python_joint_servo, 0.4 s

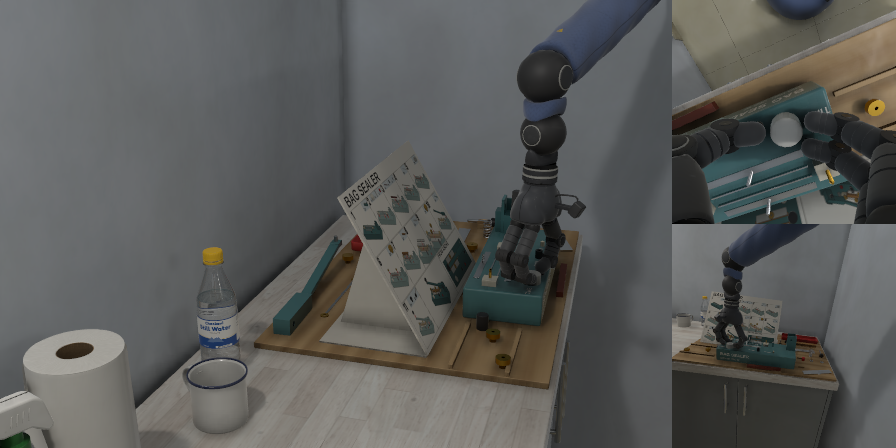R joints 106 42 -124 125 -62 -4 89, 605 -213 85, 1 3 -100, 19 98 3, 37, tips 0 -30 158, 15 29 160, -15 29 161. Torso joints 830. Base. Camera 119 1112 657, 54 -78 -32, -83 -56 -3
arm.servo_j([1.849, 0.736, -2.170, 2.175, -1.090, -0.062, 1.554])
arm.gripper.move(0.037)
arm.move_thumb(0.000, -0.030, 0.158)
arm.move_index(0.015, 0.029, 0.160)
arm.move_middle(-0.015, 0.029, 0.161)
torso.move(0.830)
base.move(0.000, 0.000, 0.000)

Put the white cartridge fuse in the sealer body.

arm.servo_j([1.869, 0.744, -2.160, 2.181, -1.105, -0.039, 1.546])
arm.gripper.move(0.038)
arm.move_thumb(0.000, -0.031, 0.158)
arm.move_index(0.015, 0.030, 0.160)
arm.move_middle(-0.015, 0.031, 0.160)
